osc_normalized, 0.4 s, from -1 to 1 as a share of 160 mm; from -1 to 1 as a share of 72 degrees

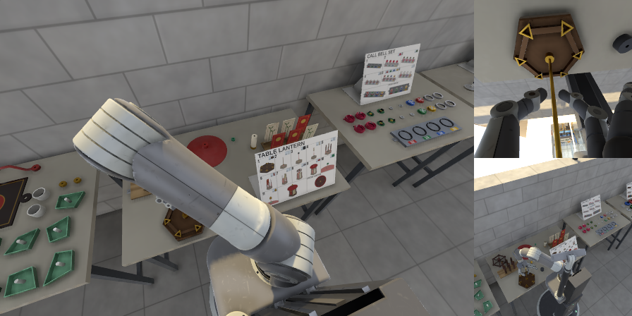R 382 262 923, -50 -5 -87, -10 -99 11, 21, tips 0 -23 176, 30 125 157, 0 21 178, -30 125 157. Base. Camera 9 133 1680, 55 -19 -81, -33 -95 0

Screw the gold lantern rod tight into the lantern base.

[-0.002, 0.012, -0.206, -0.007, 0.000, 0.355, 0.89, 0.000, 0.037, -0.011, 0.000, -0.009, 0.006, 0.000, -0.070, -0.023, 0.000, -0.016, 0.013, 0.000, 0.000, 0.000]
